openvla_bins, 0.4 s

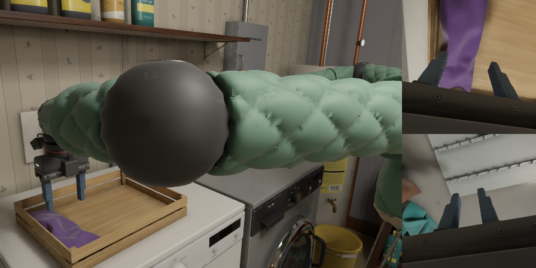R 277 5 1367, -4 97 26, 73 20 -65, 29. L -332 163 738, -4 97 25, 64 -17 75, 68. Base. Camera 449, 4 -97 -26

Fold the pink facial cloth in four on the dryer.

128 128 128 128 128 128 67 131 101 130 128 128 128 157 128 128 128
